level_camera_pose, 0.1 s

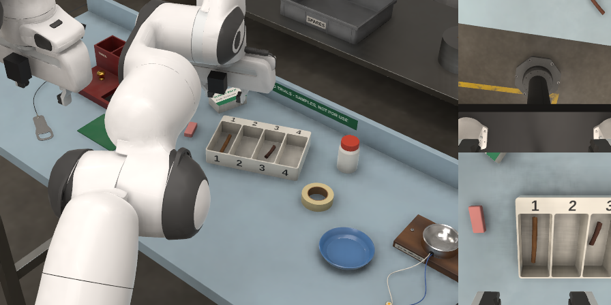R -9 874 1211, 3 100 9, 95 0 -30, 50. L -309 712 1004, 0 100 0, 85 0 -53, 80. Camera 1014, 0 65 76, 100 0 0
R498718553503600509595500470050 L423678501500600500585500447080

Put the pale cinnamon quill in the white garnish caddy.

R497717552503600508595500470080
